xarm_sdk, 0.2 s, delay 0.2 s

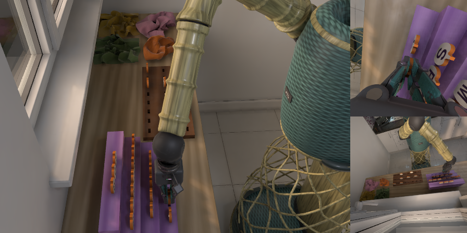R 621 236 76, 0 -1 -100, 100 -2 0, 7. Camera 669 877 1026, -7 -72 -69, -100 9 1
arm.set_servo_cartesian([620.9, 235.5, 76.2, -180.0, 0.4, 88.7])
arm.set_gripper_position(55)

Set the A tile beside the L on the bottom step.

arm.set_servo_cartesian([620.1, 236.3, 68.2, -179.9, 0.4, 88.2])
arm.set_gripper_position(3)
